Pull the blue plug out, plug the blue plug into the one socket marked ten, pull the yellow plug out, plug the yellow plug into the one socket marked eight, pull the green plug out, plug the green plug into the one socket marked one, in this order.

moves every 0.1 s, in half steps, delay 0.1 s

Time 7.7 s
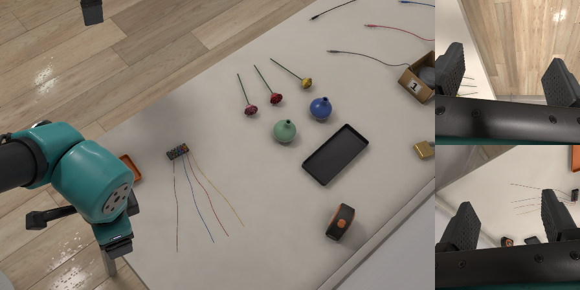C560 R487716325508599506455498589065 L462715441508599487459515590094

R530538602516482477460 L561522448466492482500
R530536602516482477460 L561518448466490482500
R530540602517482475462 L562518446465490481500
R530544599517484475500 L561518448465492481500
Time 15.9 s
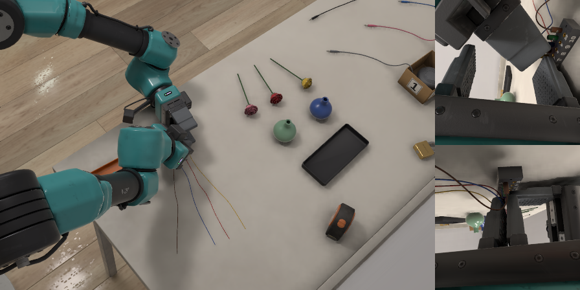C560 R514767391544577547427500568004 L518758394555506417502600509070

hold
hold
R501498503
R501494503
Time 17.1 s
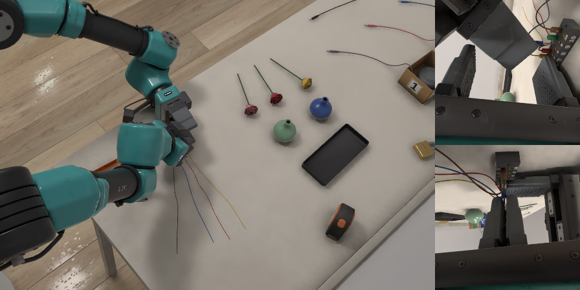C560 R513763391543577547427500568004 L518758394555506417502600509070

hold
R496500502
R492498505500498500500
R486498504
R484500500
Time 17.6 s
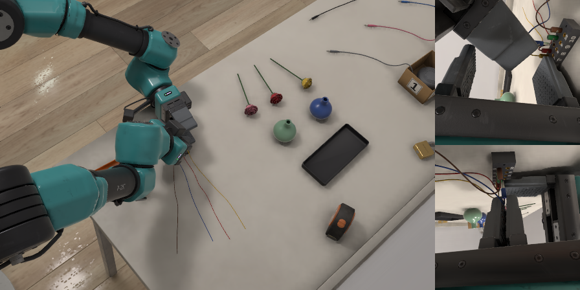C560 R512763392543577547426500567004 L518758394555506417501600509070

R485504498
R489506496
hold
R498504499
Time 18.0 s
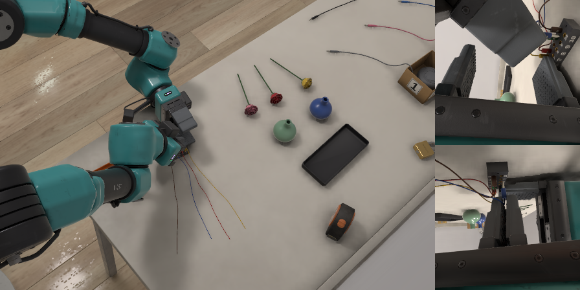C560 R509763391543577547426500567004 L518758394555506417501600509070

hold
hold
hold
hold
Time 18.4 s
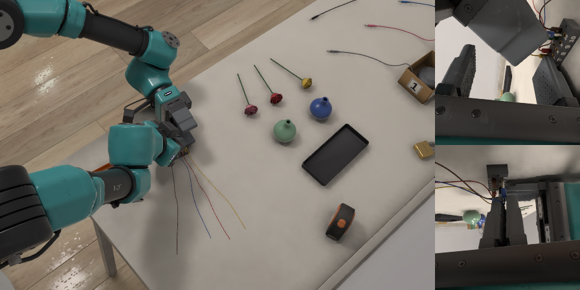C560 R509764391543577547426500567004 L518758394555506417501600509070

hold
hold
hold
R500504500
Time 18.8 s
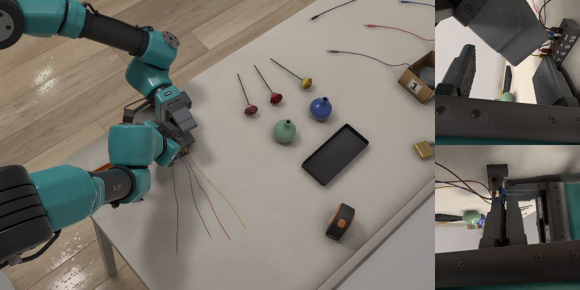C560 R509764391543577547426500567004 L518758394555506417501600509070

R500506500
R500510500
R500512500
R497516501
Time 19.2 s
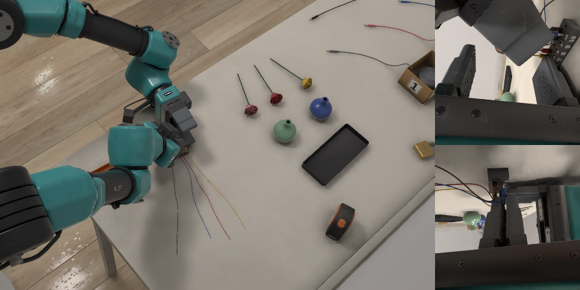C560 R509765391543577547426500567004 L518758394555506417501600509070

R497516501
R497516501
R496516500
hold
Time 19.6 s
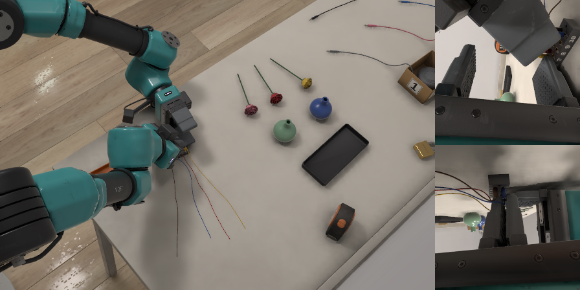C560 R509766391544576547426501567004 L518758394555506417501600509070

R497512501501498503500
R499508502
R502502501
hold
